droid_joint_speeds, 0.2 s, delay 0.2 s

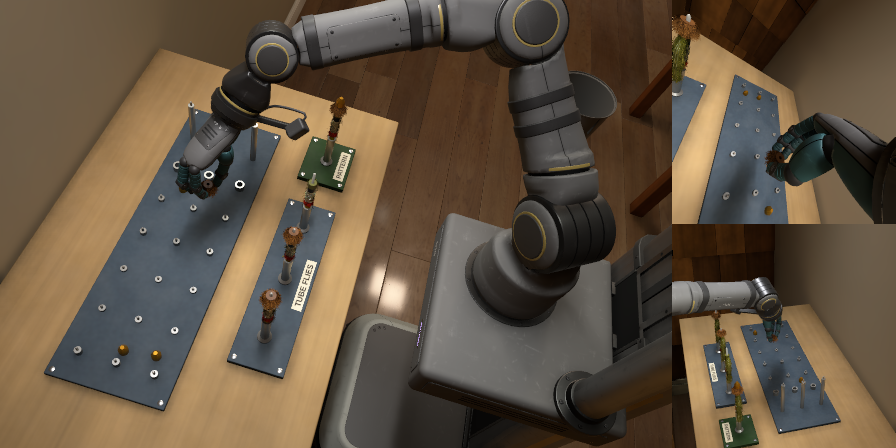R joints 58 50 73 94 -24 44 -44, 538 42 132, 1 0 -100, 57 82 0, 13, tips 13 25 104, 20 50 106, 5 50 105. Torso joints 508. Base. Camera 345 479 802, 0 -55 -84, -95 -25 16

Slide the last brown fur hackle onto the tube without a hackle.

[1.53, -0.58, 1.11, 0.76, 0.37, -0.21, 0.38, 0.99, 0.000, 0.000, 0.000, 0.000, 0.000, 0.000, 0.000, 0.000, 0.000, 0.000, 0.000, 0.000, 0.00]
